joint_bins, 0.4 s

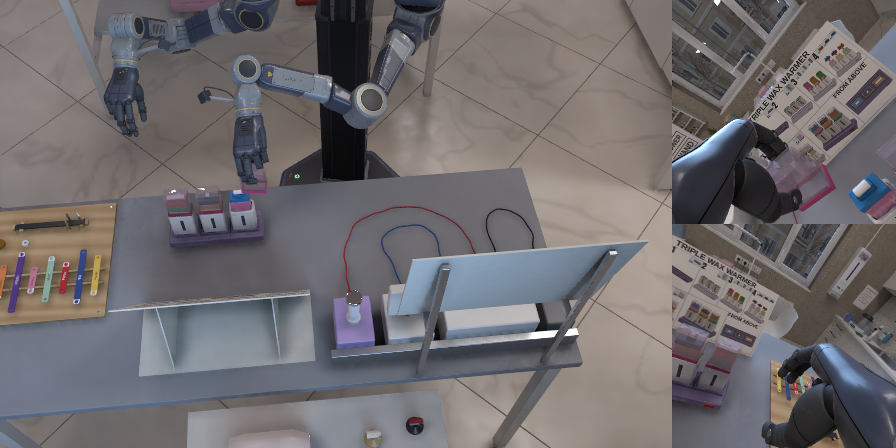R joints 95 62 -49 104 79 -79 -4, 432 -459 272, 30 13 -94, 95 -4 30, 57, tips 15 11 124, 24 83 126, 6 83 126, -10 41 66, -21 39 59. L joints -24 83 -60 61 13 -105 62, 553 -144 272, 23 18 -96, -97 -5 -24, 31, tips 14 -21 124, 23 -67 125, 6 -67 125, -10 -42 56, -22 -42 51. Torso joints 557. Base. Camera 1499 183 1520, -55 -8 -83, -12 99 -1

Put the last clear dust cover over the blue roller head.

128 128 128 129 127 128 129 152 128 128 128 128 128 128 128 128 128 128 128 128 128 128 128 86 136 127 64 119 136 150 45 128 128 128 128 128 128 128 128 128 128 128 128 128 128 128 128 128 128 128
